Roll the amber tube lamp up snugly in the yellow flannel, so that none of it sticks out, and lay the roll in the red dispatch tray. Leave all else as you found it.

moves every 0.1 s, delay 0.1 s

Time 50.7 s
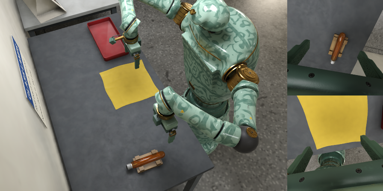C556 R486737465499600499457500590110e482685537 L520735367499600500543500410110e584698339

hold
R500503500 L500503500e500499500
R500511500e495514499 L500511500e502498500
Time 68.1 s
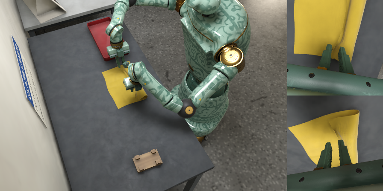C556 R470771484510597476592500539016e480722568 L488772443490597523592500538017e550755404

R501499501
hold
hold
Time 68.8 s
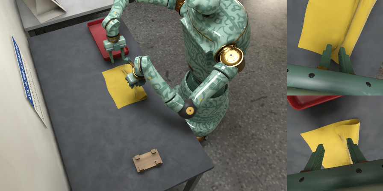C556 R462765495510597476593500538059e481718575 L487764447471595512576515563017e550753403

R458492526 L499478509494470514540e492476497
R456493524 L500480509494470514540e489469498
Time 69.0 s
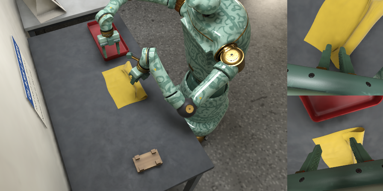C556 R452763500510596476592500539064e481717577 L487759448459591499557526578049e549748402

R456494523 L501482509495471514540e487466501
R459494521 L502485510497473514540e488459503
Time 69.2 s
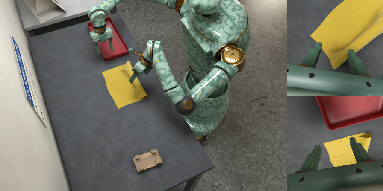C556 R445762504511596476592500539064e481716576 L487756450453587488541533585072e547744402

R475496513 L502489510498476515523e490457504
R492498504 L502493510499479516500
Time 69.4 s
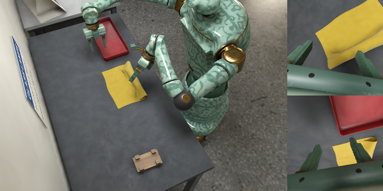C556 R436761508511596476592500539064e481715573 L487753453445579474514540591110e543730403

L502499511502483517500
L502503512504486518500
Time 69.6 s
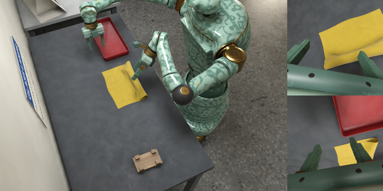C556 R436761508510596476592500539064e481715573 L488753455439572467497540592110e541726406

L502507513505489519500e493504510
L501510513506492520500e494516510
